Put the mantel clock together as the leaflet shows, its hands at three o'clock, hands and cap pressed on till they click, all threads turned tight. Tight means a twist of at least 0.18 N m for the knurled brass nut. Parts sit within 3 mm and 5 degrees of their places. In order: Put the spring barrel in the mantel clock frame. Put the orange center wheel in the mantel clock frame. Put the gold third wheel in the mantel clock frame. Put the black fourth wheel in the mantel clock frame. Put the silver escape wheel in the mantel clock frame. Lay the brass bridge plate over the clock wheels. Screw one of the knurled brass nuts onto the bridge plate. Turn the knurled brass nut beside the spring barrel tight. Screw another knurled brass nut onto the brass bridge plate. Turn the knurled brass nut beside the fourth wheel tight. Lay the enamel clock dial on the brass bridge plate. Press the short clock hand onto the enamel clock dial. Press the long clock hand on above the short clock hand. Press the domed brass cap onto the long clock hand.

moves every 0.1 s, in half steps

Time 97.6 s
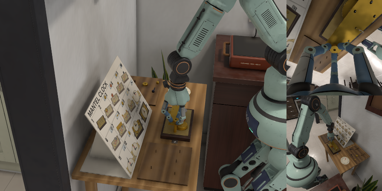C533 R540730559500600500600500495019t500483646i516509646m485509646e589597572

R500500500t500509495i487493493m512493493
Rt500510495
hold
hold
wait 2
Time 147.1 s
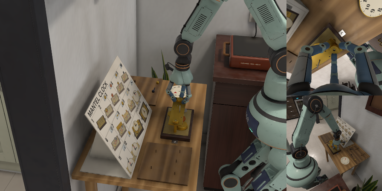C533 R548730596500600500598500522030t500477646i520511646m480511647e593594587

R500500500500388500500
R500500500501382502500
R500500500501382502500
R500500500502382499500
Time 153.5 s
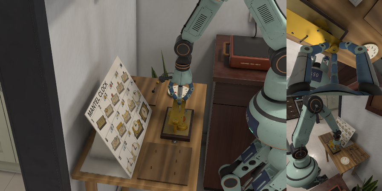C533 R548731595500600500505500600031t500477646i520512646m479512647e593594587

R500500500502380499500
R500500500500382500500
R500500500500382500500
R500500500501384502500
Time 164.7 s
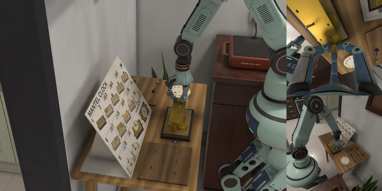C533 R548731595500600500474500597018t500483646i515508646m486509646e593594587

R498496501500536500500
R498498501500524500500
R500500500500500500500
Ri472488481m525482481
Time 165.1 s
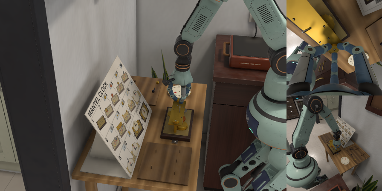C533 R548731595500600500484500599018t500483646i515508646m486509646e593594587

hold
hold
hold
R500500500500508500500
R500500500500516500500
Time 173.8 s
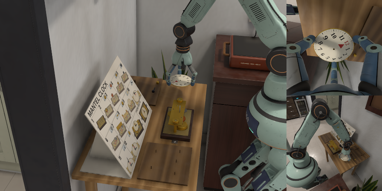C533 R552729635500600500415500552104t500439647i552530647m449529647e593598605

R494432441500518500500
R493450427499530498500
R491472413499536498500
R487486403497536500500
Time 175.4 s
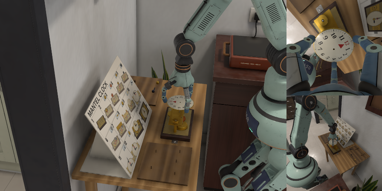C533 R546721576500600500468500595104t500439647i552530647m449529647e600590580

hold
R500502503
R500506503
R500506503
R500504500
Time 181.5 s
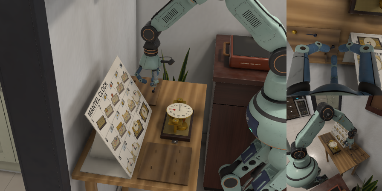C533 R515726620500600500440500420026t500479633i518510633m482510633e578607598

R455512509
R460522508500500500500
R468532506
R480538504
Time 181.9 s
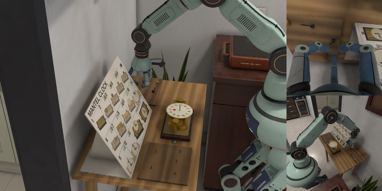C533 R507731622500600500440500420026t500479633i518510633m482510633e572615600

R489538502
R496530501
R500518500
hold
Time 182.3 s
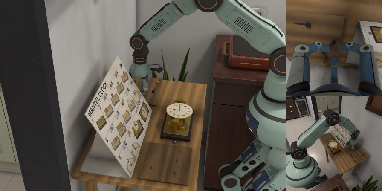C533 R505737622500600500439500420026t500479633i518510633m482510633e569619601

hold
hold
R498514501
R497530503
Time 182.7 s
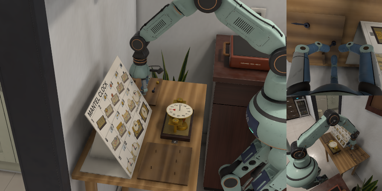C533 R505740622500600500439500420026t500479633i518510633m482510633e568620601

R497540503
R500540503t500505500i495498500m505498500
R498536501
R498528501i495497500m505497500
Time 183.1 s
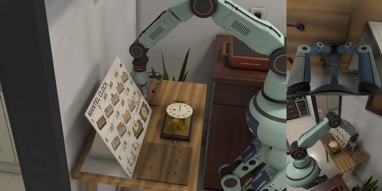C533 R505748622500600500439500420018t500483633i515509633m485509633e565625602

R500516500t500504500i495497500m505497500
Rt500504500i495497500m504497500
Rt500504500i495497500m505497500
Rt500500499i499499499m501499499
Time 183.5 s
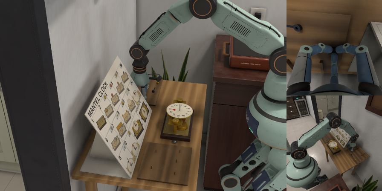C533 R505749622500600500439500420011t500486634i511506634m489506634e565626602

Rt500502498i496498497m504498497
Rt500503497i495497495m505497495
hold
Rm505498497
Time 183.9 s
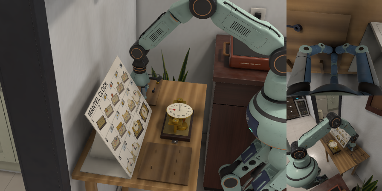C533 R505749622500600500439500420010t500486632i511506633m489506632e565626602

hold
hold
R500486500
R500466500
R500436500
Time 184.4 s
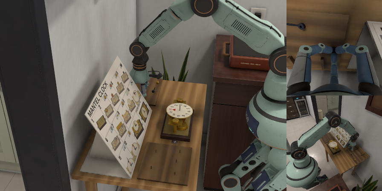C533 R505744622500600500439500420010t500486632i511506632m489506633e566624602

R504412499
R516402497
R533408493
R564438485
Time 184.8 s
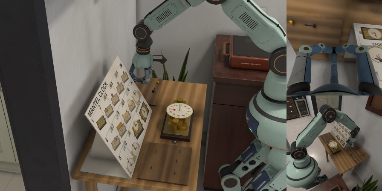C533 R510724621499600500439499420010t500486632i511506632m489506633e575611599

R588472474500502497500
R593490454499516498500
R586498434499532498500
R568502417499546498500
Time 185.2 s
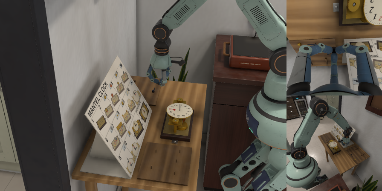C533 R529722610499600500427500432010t500486632i511506632m489506633e587599593

R555502405499556498500
R548502400499558498500
R548502400499558498500
R547500401499556498500
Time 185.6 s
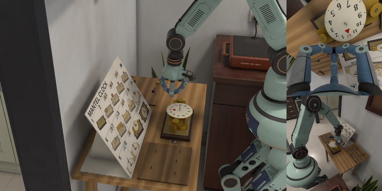C533 R540722589499600501405500468010t500486632i511506632m489506633e595593585

R542500411497550500500
R530504437497538500500
R518508463499524498500
R507506483499512498500
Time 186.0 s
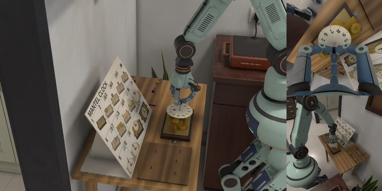C533 R546723577500600501400500492010t500486632i511506632m489506633e598591580

hold
hold
hold
R499502498
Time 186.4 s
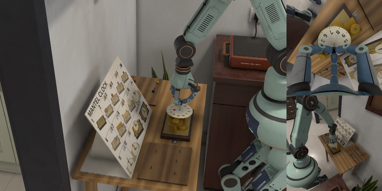C533 R546723577500600501400500493010t500486632i511506632m489506633e598591579

R499504498
R499508498
R500510500
R500510500
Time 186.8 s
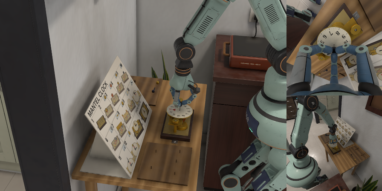C533 R546725576500600501400500493010t500486632i511506632m489506633e597592579

R498510501
R500512500
R500512500
R500510500
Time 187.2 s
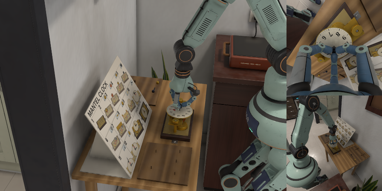C533 R546727576500600501400500493010t500486632i511506632m489506633e595593579

R500510500
R500512500
R500512500
R500510500
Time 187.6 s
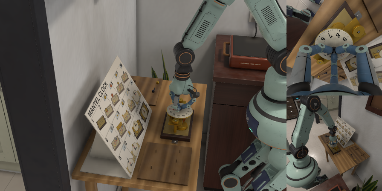C533 R546730576500600500400500493010t500486632i511506632m489506633e593594579

R500510500
R500508500
R500500500
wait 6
R500502500
R500506500
R500508500
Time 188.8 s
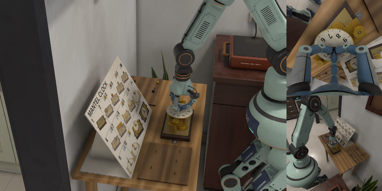C533 R546731576500600501400500493010t500486632i511506632m489506632e592594579

R500510500
R500512500
R500514500t500502500i496497498m505497497
R500514500
hold
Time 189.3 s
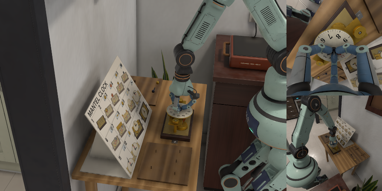C533 R546731576500600500400500493010t500486631i511506632m489506631e592595579

hold
R500508500
R500504500t500502500i496498499m504498499
R500502500t500501500i499499500m501499500
R500502500t500499500i501501500m499501500
R500502500t500496500i503502500m497502500
R500498500t500494501i505503500m495503500
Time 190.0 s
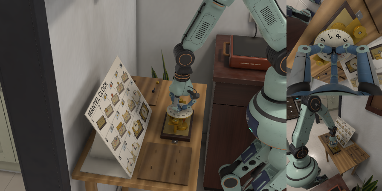C533 R546731576500600500400500493014t500483632i512507632m488507632e592595579

R500486500t500495500i506504500m494504500
R498472504t500498500i504502500m496502500
R493460519
R484456543t500500501i501500501m499500501
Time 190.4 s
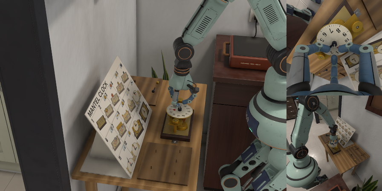C533 R545724579500600500400500493023t500480632i517509632m483510632e596592580

R474474570500498500500
R464496589
R460508598
R462510599500498500500
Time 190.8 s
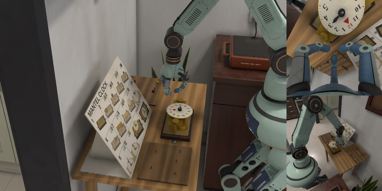C533 R537723598500600500400500492024t500480633i518510633m482510633e594594587

R462508599
R462508599503498500500
R463508598503498500500
R462510599503498500500
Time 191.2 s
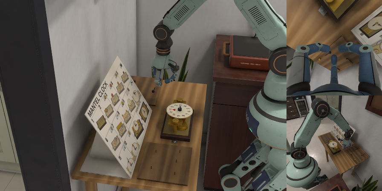C533 R529725620500600500400500490024t500480633i518510633m482510633e587600596

R462514596501498502500
R465520588501498502500
R474536568
R483550544503498500500
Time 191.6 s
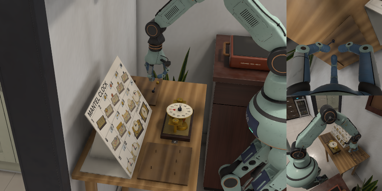C533 R522731637500600500401500489024t500480633i518510633m482510633e580609606

R491548523
R498534507
R500518500
hold
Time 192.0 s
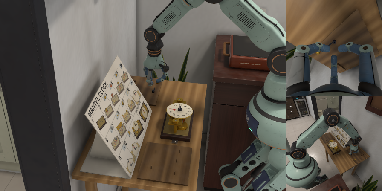C533 R521737639500600500401500488024t500480633i518510633m482510633e576614609

hold
hold
R502514499
R502530499
R502542499
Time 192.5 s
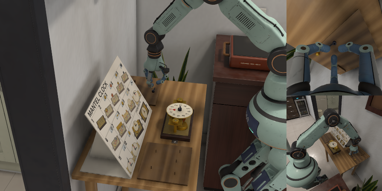C533 R521740639500600500401500488024t500480633i518510633m482510633e575615609

R500544500t500505500i495498500m505498500
R500538500
R500528500t500505500i495498500m505498500
R500514500t500504500i495497500m505497500
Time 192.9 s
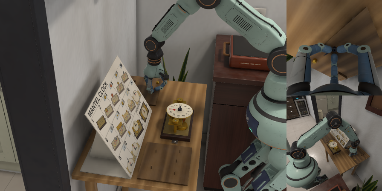C533 R521749639500600500401500488015t500485633i513508633m487508633e571620611

Rt500504500i495497500m504497500
R500500500t500504500i495497500m505497500
Rt500500499i499499499m501499499
Rt500502498i497498497m503498497
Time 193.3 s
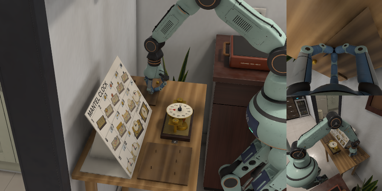C533 R521749639500600501401500488008t500488633i510506634m490506634e571620611

Rt500503497i495497495m505497495
Rt500503498i496498497m504498497
Rt500502499i497498498m503499498
hold
hold
